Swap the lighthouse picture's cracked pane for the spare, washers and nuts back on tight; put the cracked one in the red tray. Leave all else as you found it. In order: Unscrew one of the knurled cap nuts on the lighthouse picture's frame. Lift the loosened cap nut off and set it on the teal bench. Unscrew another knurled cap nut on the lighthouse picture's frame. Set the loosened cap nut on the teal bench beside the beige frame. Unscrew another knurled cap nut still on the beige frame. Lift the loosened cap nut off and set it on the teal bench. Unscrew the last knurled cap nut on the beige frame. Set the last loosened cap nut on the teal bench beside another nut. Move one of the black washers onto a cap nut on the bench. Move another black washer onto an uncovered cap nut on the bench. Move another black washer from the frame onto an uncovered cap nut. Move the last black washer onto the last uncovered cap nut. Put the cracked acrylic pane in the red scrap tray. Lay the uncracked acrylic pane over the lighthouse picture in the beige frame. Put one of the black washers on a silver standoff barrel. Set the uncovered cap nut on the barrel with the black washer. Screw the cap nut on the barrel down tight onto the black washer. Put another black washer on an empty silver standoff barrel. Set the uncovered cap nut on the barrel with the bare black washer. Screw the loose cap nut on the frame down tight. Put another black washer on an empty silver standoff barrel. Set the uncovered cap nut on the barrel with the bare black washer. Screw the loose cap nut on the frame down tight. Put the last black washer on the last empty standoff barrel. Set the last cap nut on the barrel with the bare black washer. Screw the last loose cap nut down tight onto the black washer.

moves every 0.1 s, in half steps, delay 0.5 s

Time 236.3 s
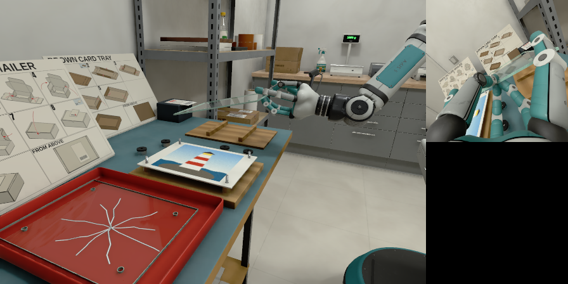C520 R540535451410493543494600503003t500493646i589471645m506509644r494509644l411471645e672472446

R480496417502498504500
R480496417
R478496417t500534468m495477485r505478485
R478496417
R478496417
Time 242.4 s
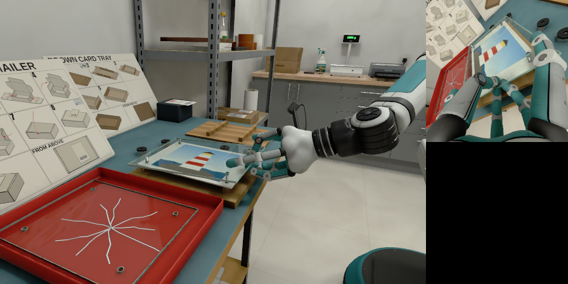C520 R522562392418544538540590482003t500497643i589471645m507510645r493510645l411471645e653494420

R503502501496500491500t501526477r502473483
R503502501497500493500t500521483m495479486r505479486
Rt500507495m499493496r501493496
R503498501499502498500t500499500m500499500r500499500
Rm501500499r499500499
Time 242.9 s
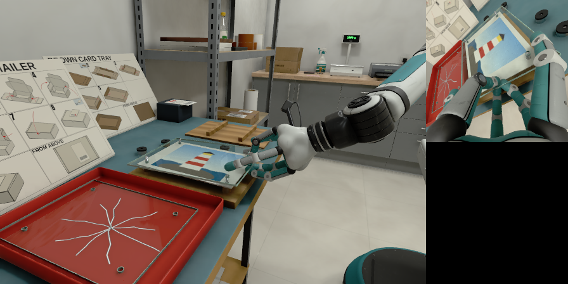C520 R522563392423553535549585478003t500497642i589471645m507511645r493510646l411471645e652494421

Rt500499500m501499499r499499499
Rt500499500m501499499r499499499
Rt500495500i503499499m503501499r497501499l497499499
Rt500487502i510497495m506504500r494504500l490497495
Rt500481503i513496492m508507500r492507500l487496493
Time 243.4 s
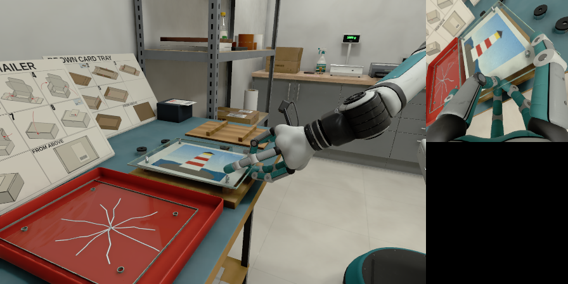C520 R522564392426557535552582476006t500496643i589471645m507513646r493513647l411471645e652495421

Rt500487503i513496492m507507500r493507500l487496492
R503498501500502500500t500494502i512496491m503503501r498503501l488496492
Ri510497493m499500501r501499501l490497492
Ri507498494m498498501l492498493
Rr502498500
Ri502499498m499498500l497499497
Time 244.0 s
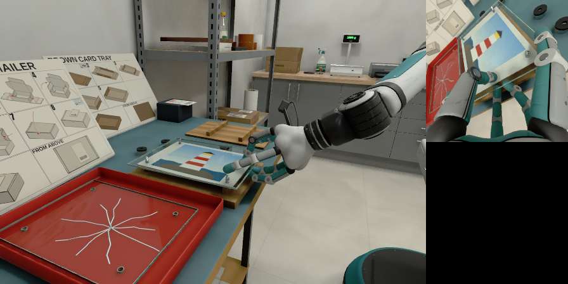C520 R522564392426557535552582476023t500484644i597468641m513517646r487517646l403468641e652495421

Rm499499500
Ri501499499
R504496500
R508498498
R512498497
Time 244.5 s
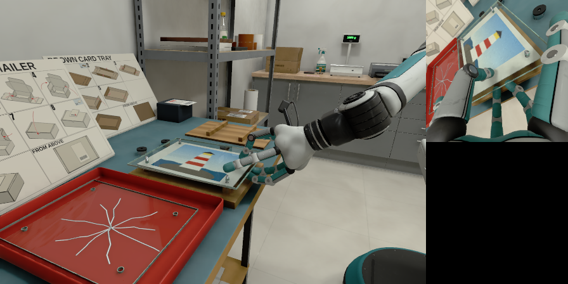C520 R522564392426557536552582475031t500478646i611464631m514519647r486519647l389464630e651495421

R512498497
R513498496
R516496492
R522494490
R530492488
R531490490
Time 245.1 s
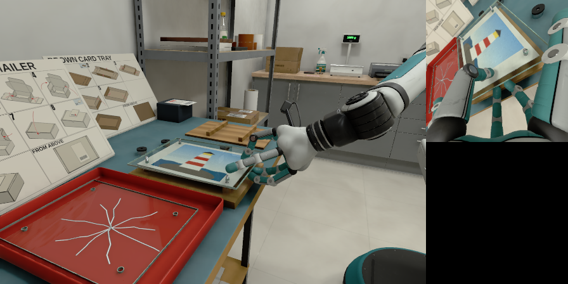C520 R524564391426557536552582475030t500478646i613463629m513518647r487518647l388464629e652495420

R519492493
hold
hold
hold
R490476507495500489500t500501501m498498500r501498500
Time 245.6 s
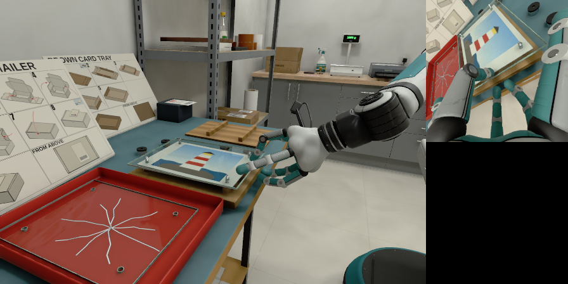C520 R529564389426557536552582476030t500478646i613463629m513518647r487518647l388464629e655492420

R476458514490500480500t500504501m497496500r503496500
R463464520488500479500t500505500m497496500r503496500
R457482521489500481500t500505498m497496498r503496498l500500501
R451490524491500482500t500513493i495502504m493490494r507490494l502500502
R451494524492500484500t500501500i500501500m500499500r501499500l500500501
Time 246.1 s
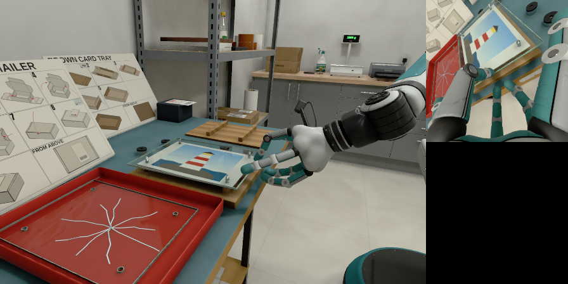C520 R530563388427558535553581475029t500478646i613463629m513518647r487518647l388464629e656491420

R452498525493500486500i501500499
R454498524493500486500l499500499
R465502519492500488500m501502501
R477506516495500494500
R489508510498500496500
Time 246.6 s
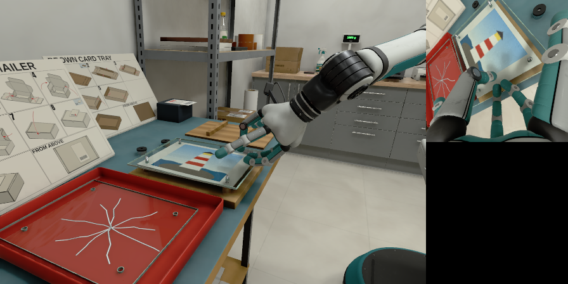C520 R519557393440574529567567468009t500488643i610464631m507510644r492510644l388464630e648498423

R497510504
R503508501
R505504502
R505502502
R503504501
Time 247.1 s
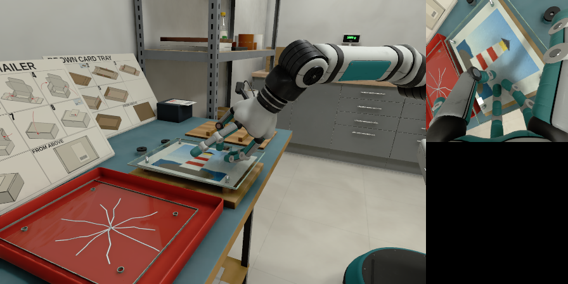C520 R509559398448582525574557464017t500484646i612464629m510513646r490513646l388463629e635517423

R503504501
Rr499502501
hold
Rr500501500
hold
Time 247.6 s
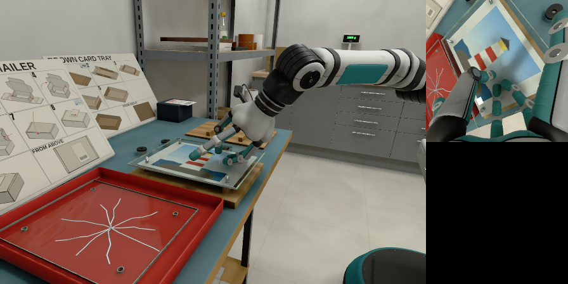C520 R508561398449582525574557464016t500484646i612464629m510513646r490512646l387463629e634519423

hold
hold
R504498500
hold
R505498497
hold
hold
R504498500
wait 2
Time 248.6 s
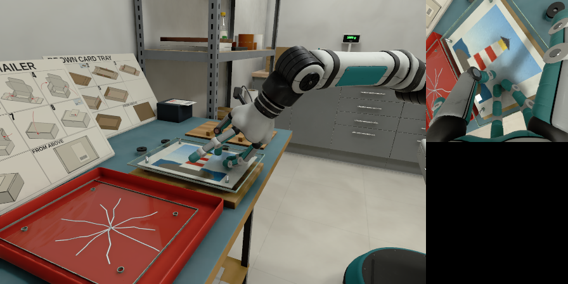C520 R508562398449582525574557464018t500483646i612464629m510513646r490514646l387463629e634519423

R504496500
hold
hold
R504484503
R505472502
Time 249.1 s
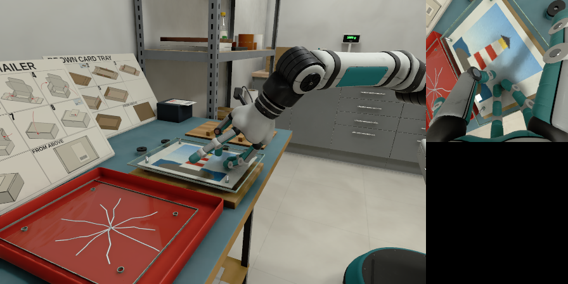C520 R508562397449582525574557464018t500483646i612464629m510513646r490514646l387463629e634520423

R516474497503500505500
R531484490504500509500
R540488485503500512500
R547496482506500513500
R552500479507500514500
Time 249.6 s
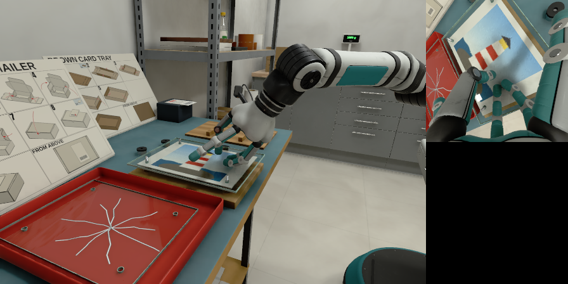C520 R508560397449582525574557464018t500483646i612464629m510513646r490514646l387463629e634521423

R556498477508500516500
R556498477508498516500
R554500478508498516500
R545500483507500514500
R524498490
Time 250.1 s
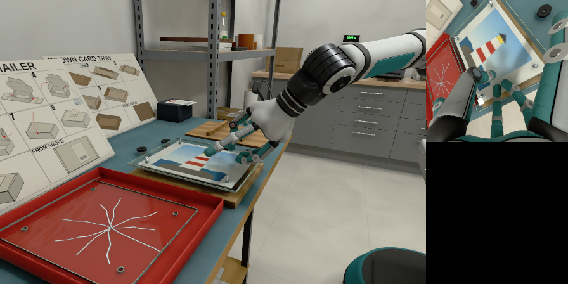C520 R517557394441576529568566467018t500483646i612464629m510513646r490514646l387463629e643504423

hold
hold
R504498503
hold
R503496501
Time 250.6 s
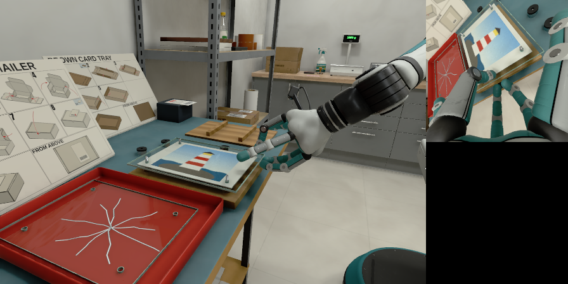C520 R530557388431564533558577472018t500483646i612464629m510513646r490514646l387463629e656491422

hold
hold
R501498502
hold
hold
hold
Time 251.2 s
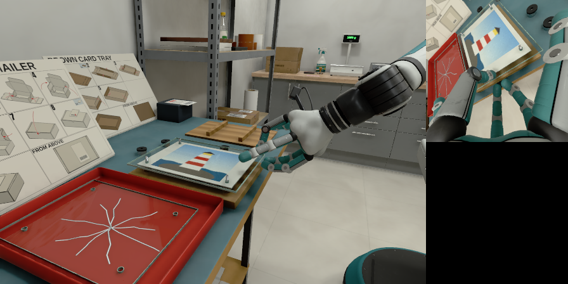C520 R530557388431564533558577472018t500483646i612464629m510513646r490514646l387463629e656490422

R506468499496500491500
R509438500491502482500
R517426512488504479500
R526438527490506478500
R542460560491512482500
R557484590491520486500
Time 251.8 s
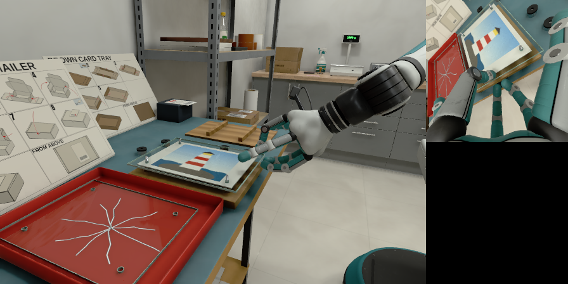C520 R530557388432565533559576472018t500483646i612464629m510514646r490514646l387464629e656490422

R567494606492522488500
R567498606492524488500
R565502606492524488500
R565502606492524488500
R567500606492524488500
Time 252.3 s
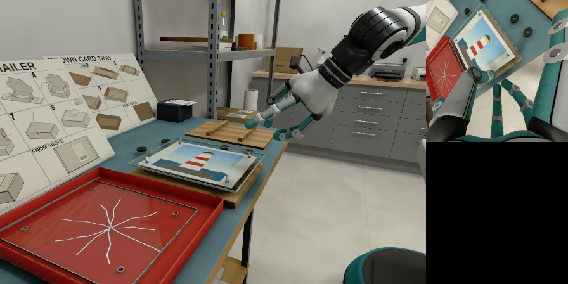C520 R537543397447579530568561461018t500483646i612463629m510514646r490514646l387463629e659486427

R565500606492524488500
R565502606493522490500
R565502606491522491500
R565500606489524492500
R560500597491522491500
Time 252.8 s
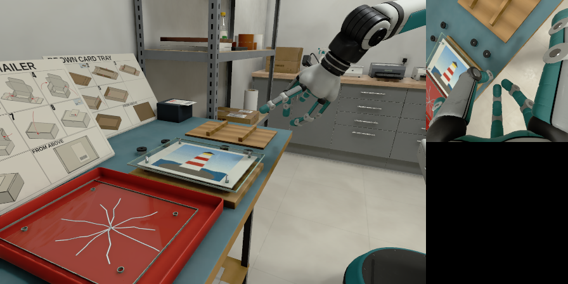C520 R555543426462586533563551442018t500483646i612463629m510514646r490514646l387463629e672473441

R538500560495514494500
R514498520
hold
hold
Rt500499500r499500500
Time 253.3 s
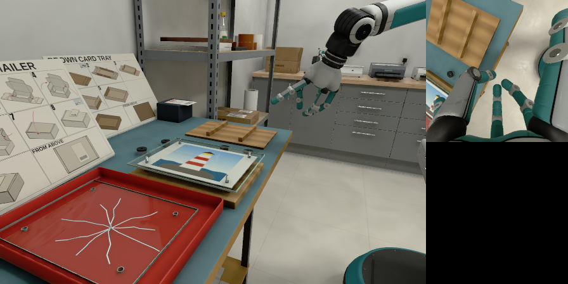C520 R573544455476592532553540425018t500483646i612463629m510514646r490514646l387463629e685467452

Rt500489504i497501503m506509504r493508504l504501503
Rt500466508i488504510m520528508r480527508l512504510
Rt500446505i479507515m534547504r466546504l521507515
Rt500445497i477507514m536549496r465549496l523507514
Rt500458492i483505509m526535492r475535492
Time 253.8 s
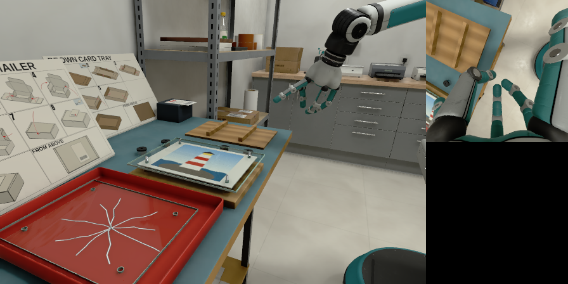C520 R576544460479593531551537422018t500483646i612463629m510514646r490514646l387463629e688466453

Ri491503504l509503504
Rm505507497
Rr498503499
Rt500501500
Rt500508500i497501500m499498500r502498500l503501500
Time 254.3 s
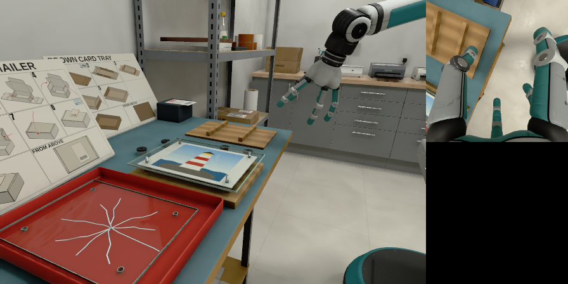C520 R576544460479593531551537422135t500424651i591470644m544561651r456561651l409470644e688466453

Rt500511500i494502500m496495500r504494500l506502500
R503498501500502500500t500512500i492503500m495493500r506492500l508503500
Rt500509500i491503500m494492500r506492500l509503500
Rt500506500i490503500m494492500r506492500l510503500
Rt500504500i490503500m494492500r506491500l510503500
Rt500504500i490503500m494491500r506491500l510503500
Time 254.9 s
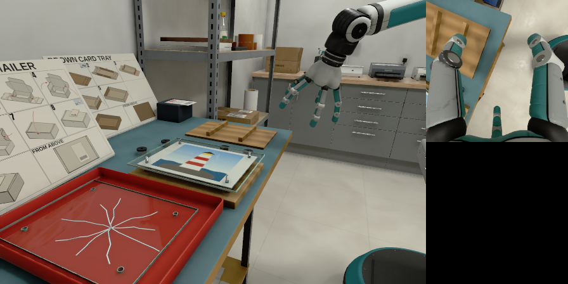C520 R576544460479593531551537422158t500412647i585472647m553572647r448572647l415472647e688466453

Rt500505500i489503500m494491500r506491500l511503500
Rt500506500i489504500m494491500r507491500l511504500
Rt500507500i489504500m493491500r507491500l511504500
R503500501t500507500i489504500m493491500r507491500l511504500e497492499
Rt500508500i489503500m493491500r507491500l511503500e496484500
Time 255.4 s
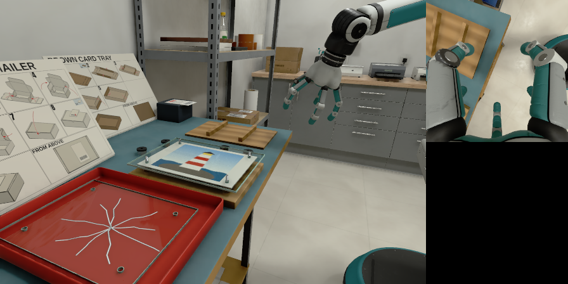C520 R576544460480593531550537422132t500426647i570477647m544560647r457559647l430477647e688466453

Rt500508500i489503500m493491500r507490500l511503500e495480498
Rt500509500i489504500m493491500r507490500l511503500e493480499
Rt500509500i489504500m493491500r507490500l511504500e493476499
Rt500510500i489504500m493490500r507490500l511504500e493472499
Rt500510500i489504500m493490500r507491500l511504500e490468498
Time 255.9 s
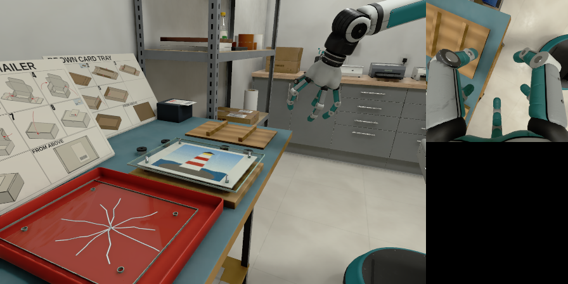C520 R576544460480593531550537422103t500436647i554482647m534547647r467546647l446482647e688465453

Rt500511500i489504500m493490500r506491500l511504500e488466499
Rt500511500i494502500m496495500r503495500l506502500e488464497
R503500501t500511500i495501500m497495500r503496500l505502500e486464498
Rt500511500e486464498
Rt500506500e486464498
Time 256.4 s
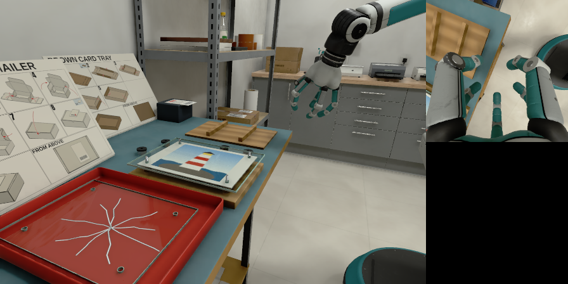C520 R576545460480593531550537422071t500450647i538488647m524533647r477532647l462488647e686459453

Ri498501499m499499499r501499499l502500499e486464498
Rt500503499i499500499l501500499e483464497
Re483464497
Rt500502500r499501500e483464497
Re481466498
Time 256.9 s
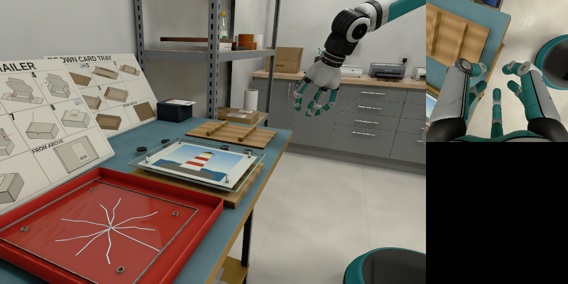C520 R576545460480593531550537422045t500467647i528491647m517524647r483523647l472491647e683449453

Re481466498
Re481466498
Re483470497
R503496501e486476498
Re488480497
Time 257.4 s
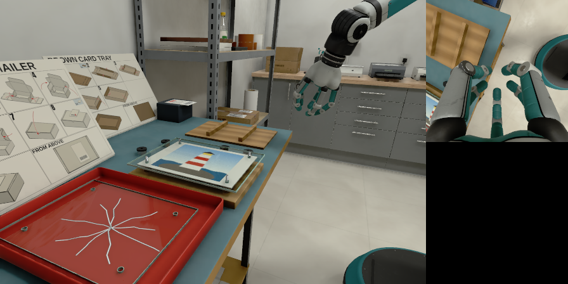C520 R576545460480593531550537422040t500472646i526491646m516522646r484522646l474491646e678439452

Re490482498
hold
Re495492498
hold
hold
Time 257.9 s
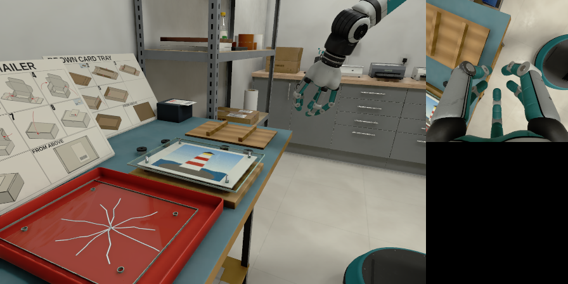C520 R576545460480593531550537422041t500472647i526491646m516522646r483523646l474491646e674431452

hold
hold
B500501500
B503505500
B507512500
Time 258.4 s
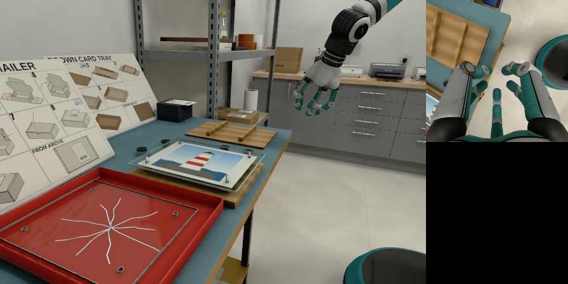C520 R576544460480593531550537422041t500472647i526491646m516522646r483523646l474491646e672428451

B512521500
B517530500
B521537501
B524543501
B527548500
